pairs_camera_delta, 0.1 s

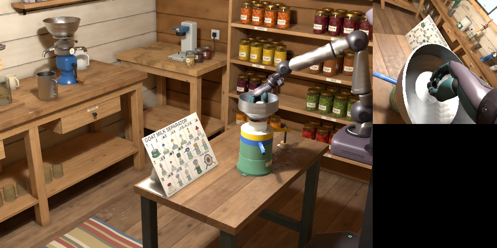R 356 -71 2347, 0 92 39, -100 -1 3, 15, tips 15 31 124, 24 61 125, 6 62 126, -10 43 56, -22 41 51. Base. Camera 1178, 0 -92 -39

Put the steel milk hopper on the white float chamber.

position x=+0 y=+4 z=+2 rotation rx=+1.0 ry=-0.2 rz=+0.4 grip=-15 thumb thumb_x=+2 thumb_y=+24 thumb_z=-9 index index_x=-2 index_y=-11 index_z=-4 middle middle_x=+0 middle_y=-14 middle_z=-6 ring ring_x=+0 ring_y=+0 ring_z=+0 little little_x=+0 little_y=+0 little_z=+0 | base forward=+0 left=+0 turn_left=+0.0
